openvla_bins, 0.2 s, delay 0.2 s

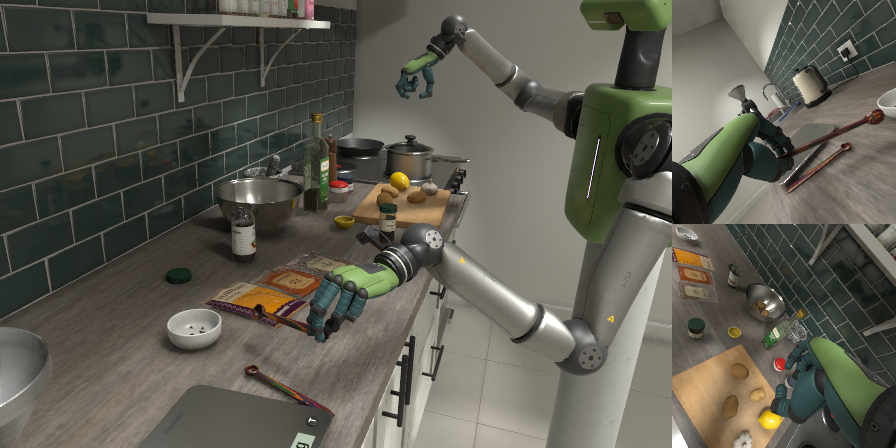R 223 -353 1514, -2 94 34, -99 3 -13, 13, tips 17 27 106, 18 67 107, 6 43 74, -10 40 66, -21 39 59. L -23 159 784, -49 87 -8, 56 39 73, 1, tips 15 -37 124, 24 -53 125, 6 -54 125, -10 -43 56, -22 -42 51. Camera 515, 2 -94 -34

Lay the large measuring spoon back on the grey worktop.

128 128 128 128 128 128 36 128 128 128 128 128 128 128 128 128 128 128 128 128 128 128 128 146 134 136 126 134 0 128 128 128 128 128 128 128 128 128 128 128 128 128 128 128
